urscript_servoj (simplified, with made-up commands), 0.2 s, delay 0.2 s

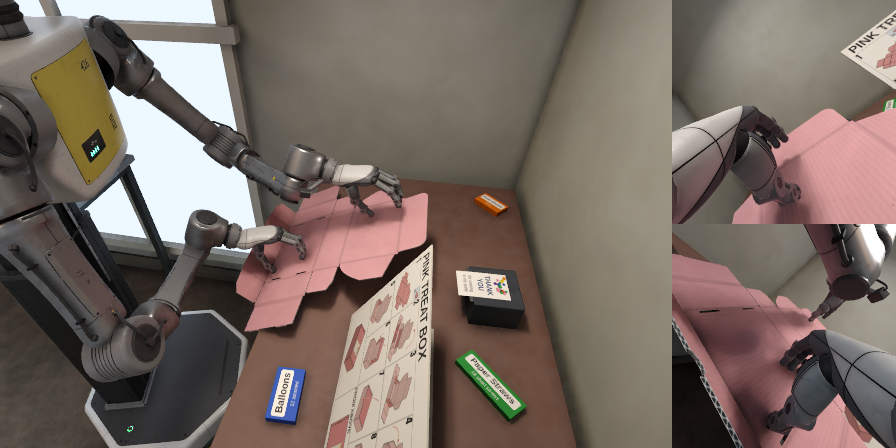R joints 18 23 -79 104 -44 -81 79, 471 -21 803, 47 -14 -87, 88 18 44, 73, tips 11 5 133, 25 94 135, 6 95 135, -11 94 131. L joints 31 15 -47 89 -23 -44 59, 725 -11 953, 57 -18 -80, -76 24 -60, 66, tips 12 -10 134, 25 -93 136, 6 -92 135, -11 -93 132. Torso joints 797. Base. Camera 553 -761 1551, 5 76 -65, 100 -8 -1
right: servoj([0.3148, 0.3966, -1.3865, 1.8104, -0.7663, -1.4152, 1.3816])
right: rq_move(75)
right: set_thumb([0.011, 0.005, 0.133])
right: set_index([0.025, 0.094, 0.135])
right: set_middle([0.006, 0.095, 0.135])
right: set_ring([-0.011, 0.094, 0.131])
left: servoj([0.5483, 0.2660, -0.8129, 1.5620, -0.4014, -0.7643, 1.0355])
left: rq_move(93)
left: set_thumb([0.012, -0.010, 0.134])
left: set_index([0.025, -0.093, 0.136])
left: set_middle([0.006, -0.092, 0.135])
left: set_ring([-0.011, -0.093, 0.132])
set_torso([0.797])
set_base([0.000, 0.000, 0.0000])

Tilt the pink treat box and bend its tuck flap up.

right: servoj([0.3167, 0.4008, -1.3866, 1.7833, -0.7796, -1.3963, 1.4076])
right: rq_move(112)
right: set_thumb([0.013, 0.018, 0.135])
right: set_middle([0.006, 0.095, 0.136])
right: set_ring([-0.011, 0.095, 0.131])
left: servoj([0.8096, 0.2710, -0.8249, 1.4236, 0.0734, -0.9888, 0.8647])
left: rq_move(129)
left: set_thumb([0.013, -0.016, 0.134])
left: set_index([0.025, -0.083, 0.136])
left: set_middle([0.006, -0.084, 0.135])
left: set_ring([-0.011, -0.084, 0.132])
